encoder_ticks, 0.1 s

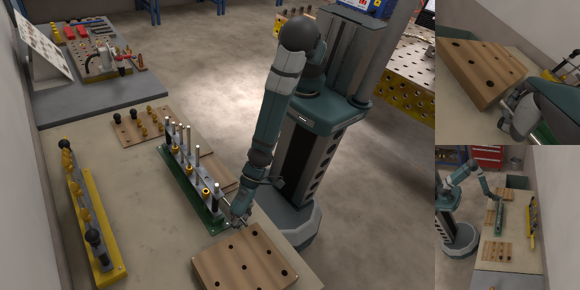R joints -26 50 119 -26 15, 509 246 20, -4 16 -99, 97 24 0, 2, tips 18 34 106, 19 57 108, 6 45 64. Torso joints 628. Base. Camera 881 586 837, -43 -59 -69, -83 55 5
1751,2611,3401,1748,2222,2,18,34,106,19,57,108,6,45,64,628,0,0,2048

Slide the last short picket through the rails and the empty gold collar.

1752,2573,3425,1765,2210,0,18,38,104,19,52,105,6,45,63,628,0,0,2048
